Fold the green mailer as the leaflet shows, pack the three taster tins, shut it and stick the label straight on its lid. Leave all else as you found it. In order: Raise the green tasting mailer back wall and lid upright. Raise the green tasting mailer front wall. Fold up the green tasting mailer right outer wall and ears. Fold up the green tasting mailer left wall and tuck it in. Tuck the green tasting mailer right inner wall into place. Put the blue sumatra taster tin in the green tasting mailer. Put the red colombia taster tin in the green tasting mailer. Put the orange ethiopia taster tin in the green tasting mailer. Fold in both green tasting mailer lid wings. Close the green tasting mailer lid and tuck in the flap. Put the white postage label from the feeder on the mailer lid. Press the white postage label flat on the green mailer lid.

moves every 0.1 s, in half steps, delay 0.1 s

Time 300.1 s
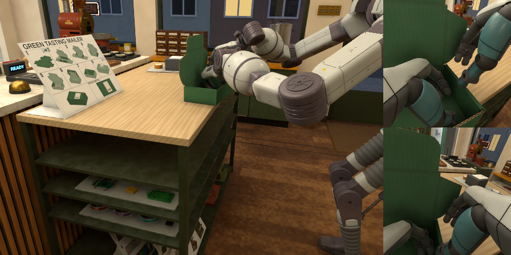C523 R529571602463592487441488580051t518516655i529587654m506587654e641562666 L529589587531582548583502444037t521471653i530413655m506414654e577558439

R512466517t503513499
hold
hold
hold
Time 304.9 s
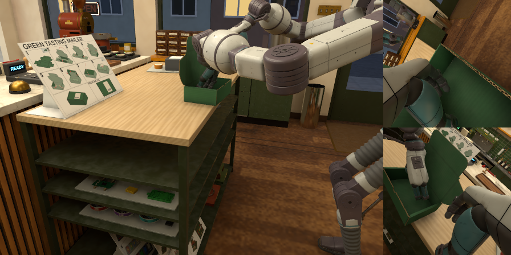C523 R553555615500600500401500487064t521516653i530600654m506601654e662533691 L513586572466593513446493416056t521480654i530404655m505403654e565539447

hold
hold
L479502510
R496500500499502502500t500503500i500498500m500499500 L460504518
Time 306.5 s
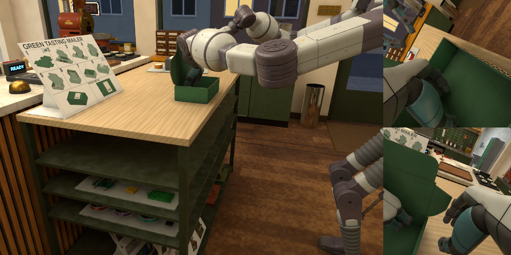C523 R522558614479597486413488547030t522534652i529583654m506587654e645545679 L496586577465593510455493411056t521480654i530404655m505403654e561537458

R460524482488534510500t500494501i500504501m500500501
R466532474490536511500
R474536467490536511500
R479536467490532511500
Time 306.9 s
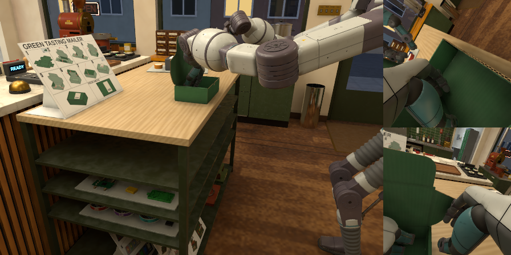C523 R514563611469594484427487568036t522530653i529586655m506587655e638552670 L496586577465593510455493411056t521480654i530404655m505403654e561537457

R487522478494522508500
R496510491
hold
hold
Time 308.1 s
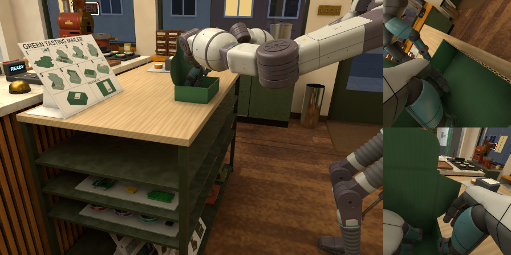C523 R513574607463592485437487577036t523530653i529586655m506587655e637560664 L497586577465593510455493411056t521480654i530404655m505403654e561537457

hold
Rt496496501
R495524502t496496501
hold
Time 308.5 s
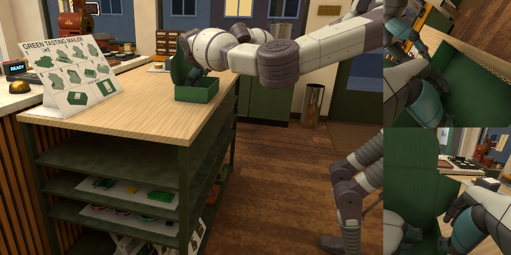C523 R514574607464592484437488577035t524531653i529586655m506587655e638560664 L497586576465593510455493411056t521480654i530404655m505403654e561537457

Rt495495501
hold
Rt494494501 L499502502502494496500t500494500i500504500m500504500
L503500504505482487500t500491500i500507500m500507500
Rt493494501 L506500505507474481500t500488500i500510500m500510500
Rt493493501 L505500507509470478500t500489500i500511500m500510500
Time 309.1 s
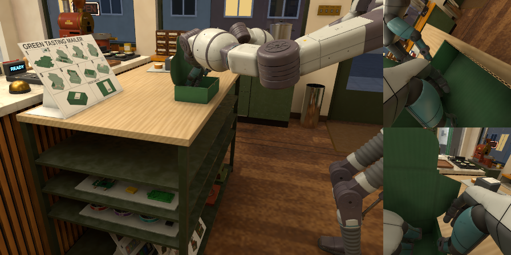C523 R514574607464592484437489577035t524531653i529586655m506587655e638560664 L498586577468594510460496408048t521475654i530407655m506407654e562538456

Rt493493501 L508502506507470477500t500491500i500511500m500511500
Rt492493501 L508500506507470477500t500496500i500505500m500505500
Rt492492501 L510500507509470478500t500500499m500501500
L508502506509470478500t500496498i499504499m500501499
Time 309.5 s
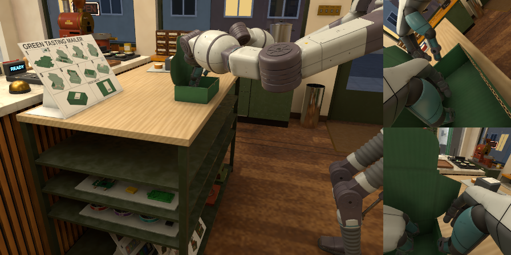C523 R513574607464592484437489577035t523531653i529586655m506587655e638560664 L500585578481598509480506402025t521464654i530419655m506419655e563540455

L510504507509472478500t500499500i500502500m500502500e505506485
Rt491492501 L510502507508472479500t500498500i500502500m500501500
Rt491491500 L508504506508470479500t501494499i500504499m500502500
L508504506509470478500t500501500i499500500m500501500
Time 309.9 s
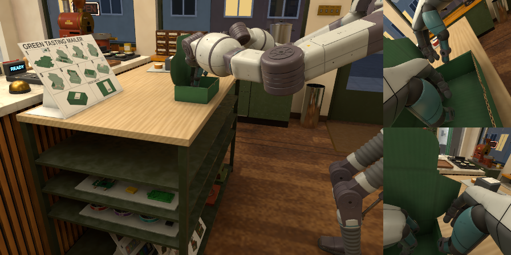C523 R513574607464592484437489577035t523531653i529586655m506587655e637560664 L504585579494599513502513401022t521463653i530421655m506420654e564541452

L508506506509470478500t500499500i500501500
L509506505509472478500t499503501i500498501
Rt491491501 L509504505508472479500
Rt491490501 L508504506508470479500
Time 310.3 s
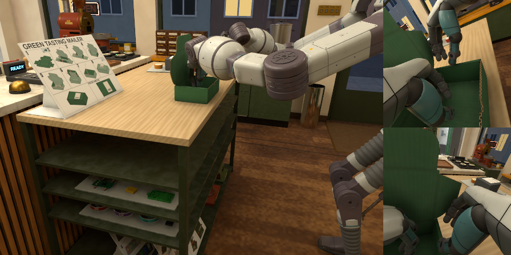C523 R513574607464592484437489577036t522530653i529586655m506587655e637560664 L506586580506598519525517405019t522461653i530423654m506421654e566544449

L508506506509470478500
L508508506509470478500
L507506508507470477500e507504486
Rt491489501 L507506508507470477500
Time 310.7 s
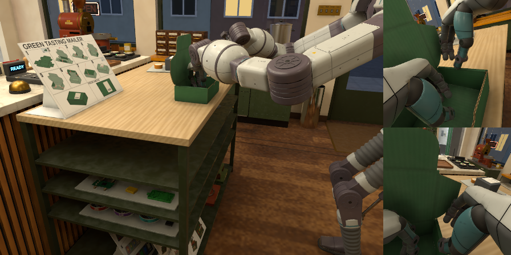C523 R513574607464592484437489577036t522530653i529586655m506587655e637560664 L509586581516595527547517413021t521462653i530422655m506421654e568546446

L508506511508472479500
L510510512508472479500
Rt490489500 L510510516508470479500
L510508521509470478500
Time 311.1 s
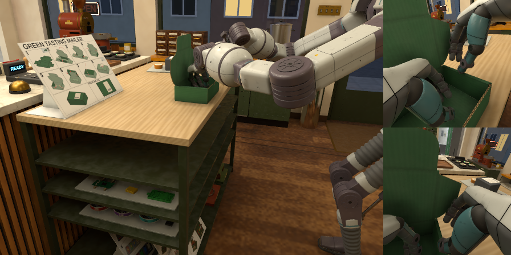C523 R513574607463592484437488577036t522530653i529586655m506587655e637560664 L512587584524590536566512426021t521462653i530422655m506421654e569548444

L510510525509470478500
L509510527506472479500
Rt490488501 L508508524506478483500
L505506521503488490500e500506509
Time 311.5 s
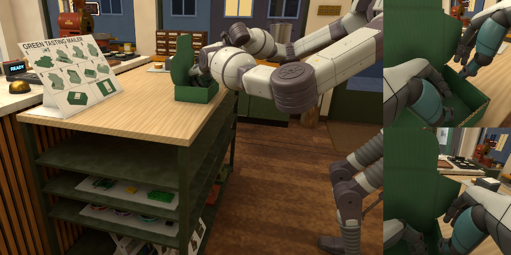C523 R513574607463592484437488577036t522530653i529586655m506587655e637560664 L514588589529584547581505442021t521462653i530422655m506421654e571552445

L503506517e497498510
Rt490488500 L501502516
L501504512
L499504506
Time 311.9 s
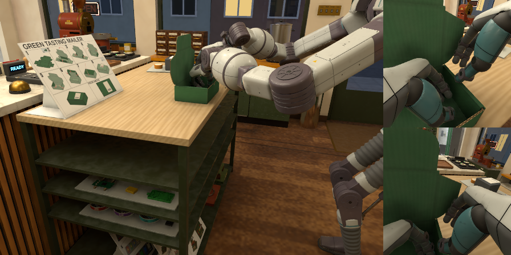C523 R513573607463592484437488577037t521530653i529586655m506587655e637560664 L516588592529582550585502447021t521462653i530422655m506421654e571553447

hold
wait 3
Rt490488501 L495504502
L495506502
hold
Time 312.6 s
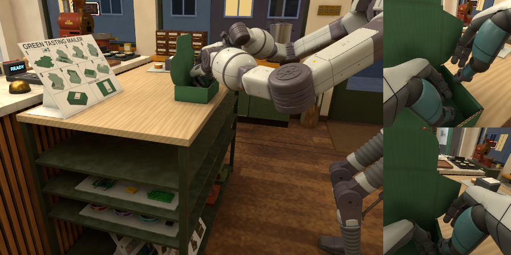C523 R513574607463592484437488577037t521529653i529586655m506587655e637560664 L516588593529582550585502447021t521462653i530422655m506421654e571553448

Rt490487500
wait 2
R500528500 L498502504
R499532497
R499534497 L499502506
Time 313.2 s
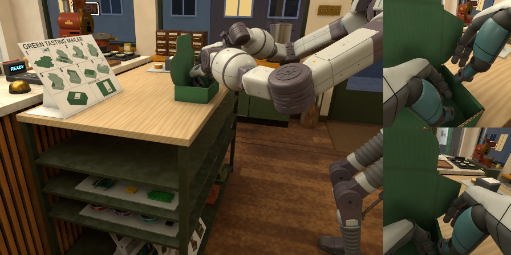C523 R513574607463592484437488577037t521529653i529586655m506587655e637560664 L515588593529582550585502447021t521462653i530422655m506421654e571553448

R498536499 L499504506
R500536500
L498504504500500500500i500499500
Rt490488501
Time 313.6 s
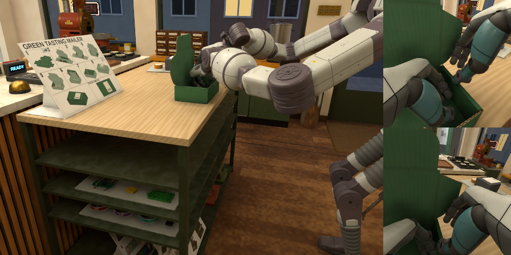C523 R513574607463592484437489577037t521529653i529586655m506587655e638560664 L516588594529582550585502447021t521462653i530422655m506421654e571553449

hold
hold
Li501499500
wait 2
L496502500
L494500495i500499500
L489496486
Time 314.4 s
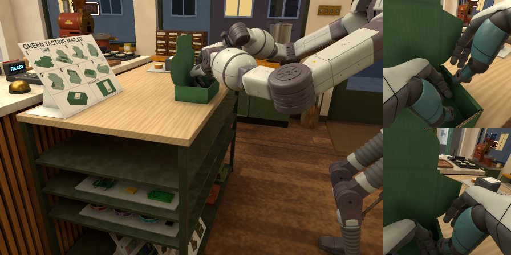C523 R513574607464592483437489577036t522530653i529586655m506587655e638560664 L516588594529582550585502447021t521463653i530422654m506421654e571553448

R497532501 L486490475t500502500i500498500m500498500
R498524499 L480468454t500506500i500495500m500495500
R498514499 L476442436t500509500i500492500m500492500
R499504497e498494504 L475422429499502502500t500511500i500490500m500490500e499452444
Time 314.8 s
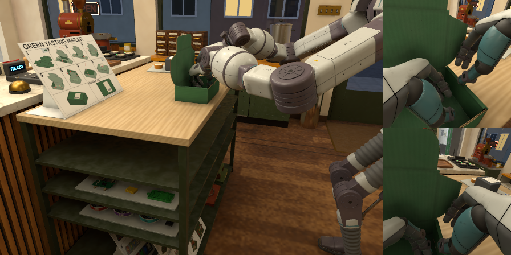C523 R513574607464592483437489577037t521529653i529586655m506587655e637560664 L514585588529582550585502447025t521465653i530419654m506419654e571552444

R501492498 L480420429496502503500t500511500i500489500m500489500e498446447
R507480499t493490500 L488418431493504505500t500511500i500489500m500489500
R517470502504498502500t498494500i500502500m500502500 L496424428488506505500t500510500i500490500m500490500
R544466506506486496500t506502500i500505500m500505500 L506438418487506507500
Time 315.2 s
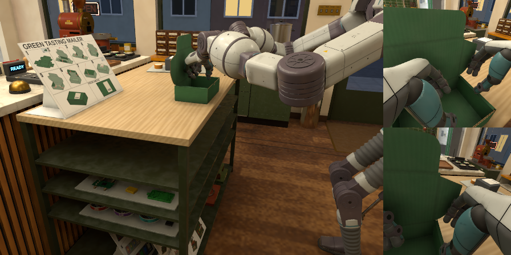C523 R513572607464592485437488577047t513519654i529586655m506587655e637559664 L510569574528584548584503446051t521478653i530406654m505406654e571542433

R571472511510474489500t508502500i500509500m500508500 L514458406487506507500
R583476513514468485500t507499499i500510500m500510500e552462562 L523476397487508507500
R587478510514466485500t504494499i500511500m500511500e553458560 L525482396487508507500
R587478510513464484500t502491500i500510500m500511500e553458556 L524488395487506507500e545462420
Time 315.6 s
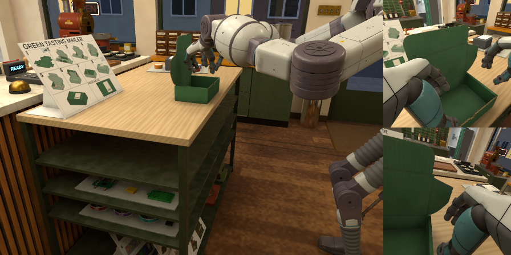C523 R525566609471595486426487566055t520519654i530595655m506595655e643554672 L512559555524589539582503442064t521484653i530400654m505400654e576534420

R587478510513464484500e554458552 L525490396489506508500e549462421
R587476510513466484500t500496500e553456547 L525488396489506508500e551464425
R588478508513466482500e552456544 L525488396488506505500e554464429
R588478508513466482500 L524488395488506505500
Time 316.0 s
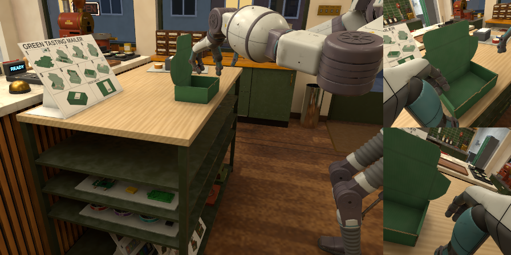C523 R543561611483598490412489545073t521511654i530605655m506605655e654546683 L517557534520593531579504439064t521484653i530400654m505400654e586526403

R585478509513464484500 L525488394487508507500
R585478509513464484500 L525488396487508507500
R580478509513468484500 L525488396487506507500
R554486505508480488500 L525488396488506505500
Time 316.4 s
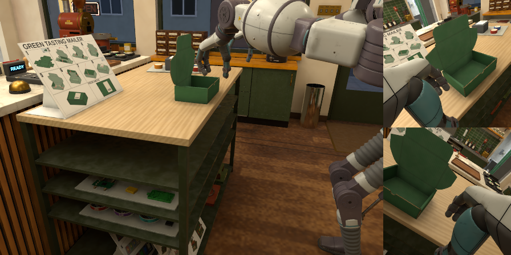C523 R561557613494600497403495522074t521510653i530605655m506605655e665537691 L522554512515596523576503435064t521484653i530400654m505400654e598519389

R521494502 L524488395488506505500
L523488397488506505500
R497502501 L524490395487506507500
L525488396487506507500
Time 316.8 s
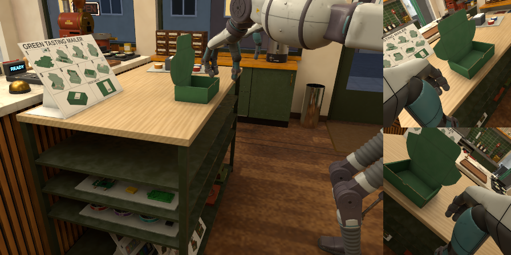C523 R568555614499600500401499513074t521510653i530605655m506605655e669534693 L528551491511598515573502432064t521484653i530400654m505400654e613510378

L525486396487506507500
L525486398489506508500
L525488398489506508500
L525490396488506505500
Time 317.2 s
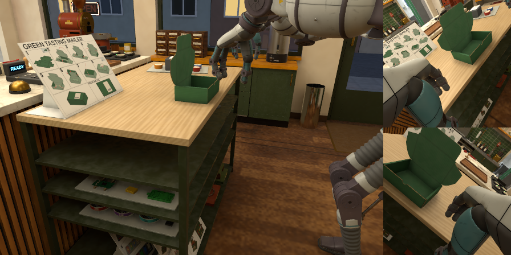C523 R568555614499600500401499513074t521510653i530605655m506605655e669534693 L533548470505600507570501429064t521484653i530400654m505400654e630499370

L524490404488504505500e573460481
L515492438
L505496476497502501500
hold
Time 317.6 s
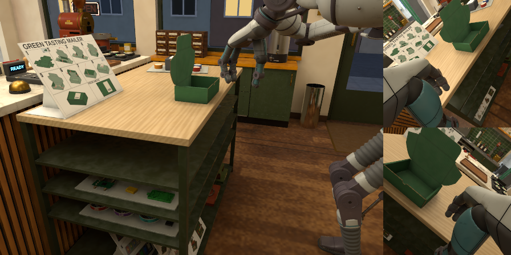C523 R568555614499600500401499513074t521510653i530605655m506605655e669534693 L537546451501600500568500427064t521484653i530400654m505400654e645491366

hold
hold
hold
hold
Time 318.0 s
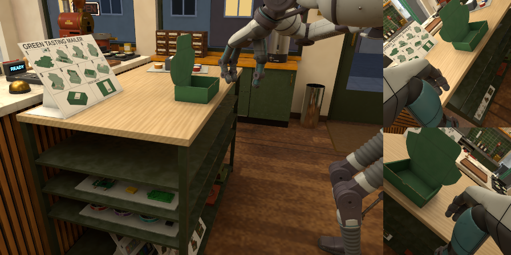C523 R568555614499600500401499513074t521510653i530605655m506605655e669534693 L537546451501600499568499426064t521484653i530400654m505400654e644491366

R503498499 L503498499
L503498499
hold
hold
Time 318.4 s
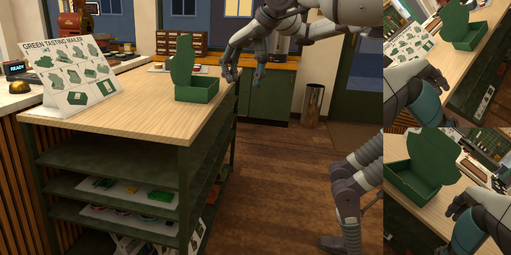C523 R569555614499600500401499513074t521510653i530605655m506605655e669534693 L537546451501600499568499426064t521484653i530400654m505400654e645490366

hold
B502498500
B508493500
B516487500
B524480500
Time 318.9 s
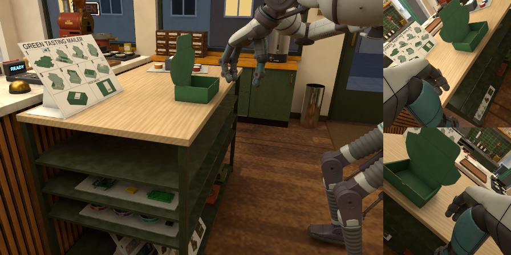C523 R568554615499600501401499513074t521510653i530605655m506605655e668534694 L537546452501600500568499426064t521484653i530400654m505400654e644490367

B532474500
B538469500
B542466501
B544464501
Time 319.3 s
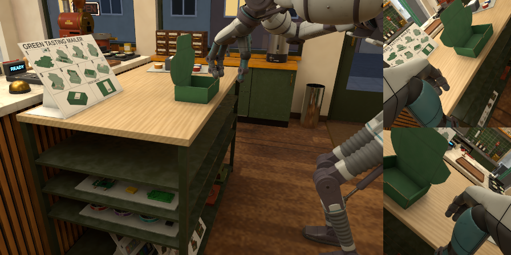C523 R558555630499600501401499513074t521510653i530605655m506605655e659534707 L527546467501600500568499426064t521484653i530400654m505400654e636490379

B545463501
B544463500
B541465500
B537469500
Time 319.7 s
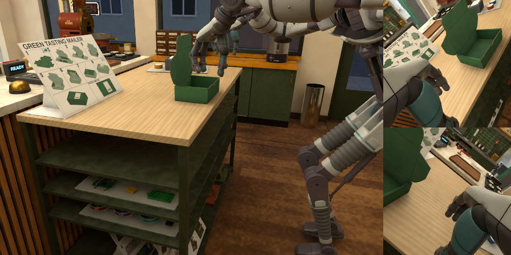C523 R544555650499600500401499513074t521510653i530605655m506605655e646534726 L513546486501600499568499427064t521484653i530400654m505400654e623490399

B532474501
B525479501
B518486500
B509492500
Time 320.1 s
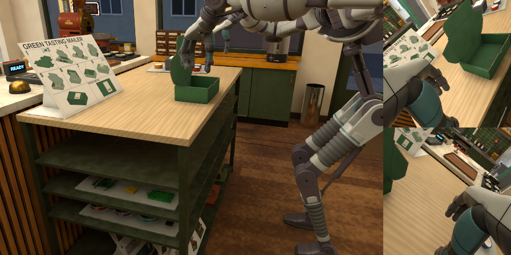C523 R535555663500600500401500513074t521510653i530605655m506605655e636534741 L504546500502600499568498427064t521484653i530400654m505400654e613490413

hold
hold
hold
hold
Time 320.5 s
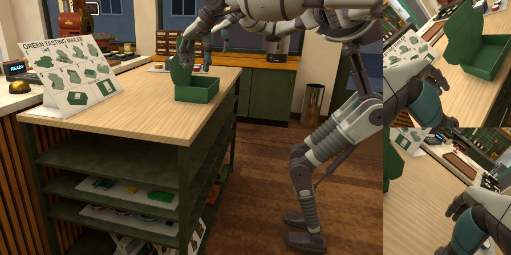C523 R535555664499600500401499513074t521510653i530605655m506605655e634534744 L504546500501600499568499427064t521484653i530400654m505400654e612490416

hold
hold
hold
hold
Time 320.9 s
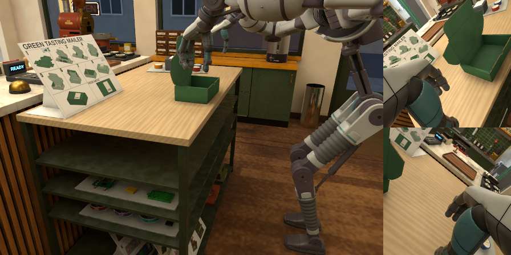C523 R534555664499600500401499513074t521510653i530605655m506605655e635534744 L504546501501600499568499427064t521484653i530400654m505400654e612490416

hold
hold
R486506542500506500500t500499500i500502500m500502500 L494508521504486500500t500496500i500502500m500502500
R472510582500514500500t500498500i500503500 L489516539511474501500t500492500i500506500m500506500
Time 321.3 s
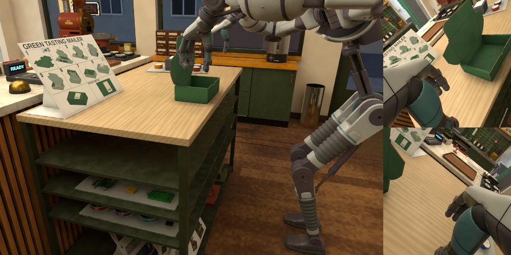C523 R534555664499600500401499513074t521510653i530605655m506605655e634534744 L504546501501600500569499427064t521484653i530400654m505400654e612490416

R466512608500518500500m500502500 L487520552513466500500t500489500i500509500m500509500
R466512606500518500500 L486518549513466502500t500490500i500511500m500510500
R466512604500518500500t500499500 L486520549513466502500t500497500i500505500m500505500
R465512601500516500500e526486511 L487522547514466503500t500498500i500505500m500505500
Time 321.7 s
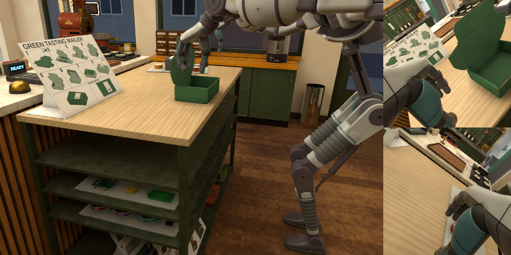C523 R528557685500600500403500525078t521509653i530608655m506607655e641532746 L501550511500600508583505445043t521473653i530410655m505410654e609492417

R465512601500516500500e522486509 L489522548514466503500i500501500m500501500
R467510602501518503500e517490506 L491522549513466502500t501493498i500505499m500503499
R466510604501518503500e510496503 L491522549513466502500t500499500i500501500m500501500
R466514604502518501500e505498503 L491522549513468502500t500497500i500502500m500501500
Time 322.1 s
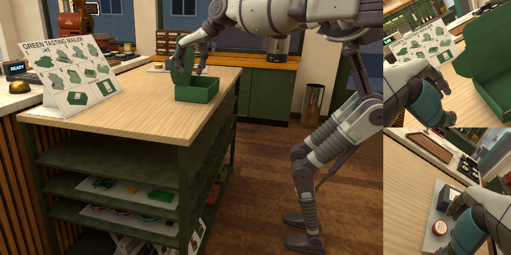C523 R520559705500600500407500536079t521508653i530608655m506608655e645530748 L498554521496598517594509467036t521470652i530414654m506413654e604495418

R466512604500518500500 L489520548513468502500t501493499i500505499m500503499
R467512602502518501500 L490522546513466500500t500501500i500499500m500500501
R465510601502516501500 L492526547513466500500m500500501
R469510592502516501500 L494526546513466502500
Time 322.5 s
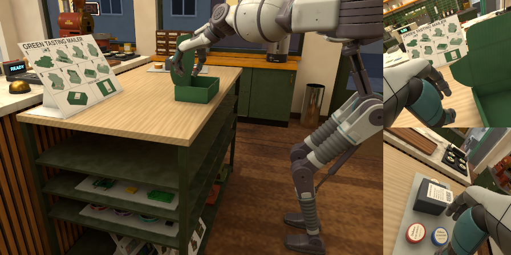C523 R513562727501600500412501547079t521508653i530608655m506608655e645530748 L496558531491596525599512491032t522467652i530416654m506414654e596501420

R479508559 L494530546513466502500
R491504522 L495532545513466502500
L498532544513466502500
L498530539511468501500
